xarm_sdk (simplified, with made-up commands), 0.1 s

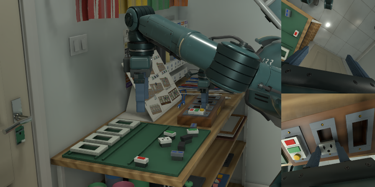R 247 -576 880, 0 1 -100, -26 -97 -1, 43. L 462 207 1122, 0 0 -100, 0 100 0, 110. Base. Camera 373 1166 1396, 9 -96 -26, -100 -9 -3
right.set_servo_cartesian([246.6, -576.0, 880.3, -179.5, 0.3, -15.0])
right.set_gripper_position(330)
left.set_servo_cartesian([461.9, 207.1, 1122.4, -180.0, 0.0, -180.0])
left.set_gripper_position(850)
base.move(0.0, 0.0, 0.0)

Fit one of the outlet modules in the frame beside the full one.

right.set_servo_cartesian([246.7, -576.1, 880.3, -179.5, 0.3, -15.0])
right.set_gripper_position(431)
base.move(-0.1, 0.0, 0.0)
